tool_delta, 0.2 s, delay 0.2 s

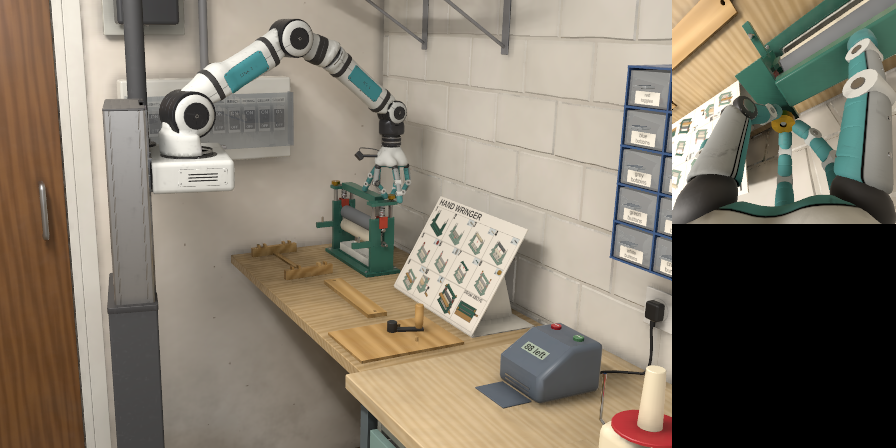R 170 507 2364, 1 100 0, 88 -1 48, 23, tips 0 -18 145, 98 -32 141, 10 16 145, -11 18 145, -100 -32 139. Base. Camera 1598, 0 25 97, 100 -1 0

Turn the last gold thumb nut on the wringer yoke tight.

R499500498500500562487t500500501i500500500m499500500r500499500l500500500 B500500500
